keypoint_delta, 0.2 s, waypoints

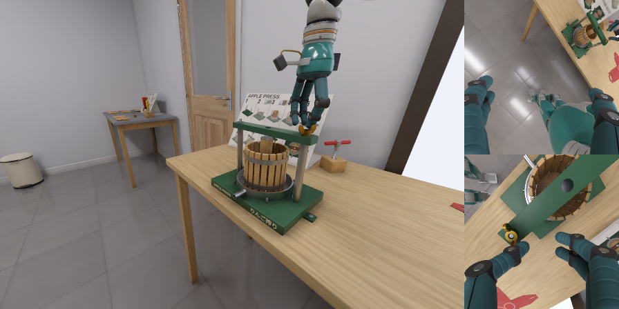R 168 64 381, 0 100 1, -5 -1 100, 35, tips 0 -25 145, 12 27 147, -12 27 147. L -401 -207 80, 33 88 35, 94 -33 -4, 126, tips 0 75 145, 12 -74 147, -12 -74 147. Base. Head 4 21. Camera 278, 0 36 93, 100 0 0

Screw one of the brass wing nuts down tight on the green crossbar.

R504501478501500496499500504t500499500i500500500m500500500 L500500500 B500500500
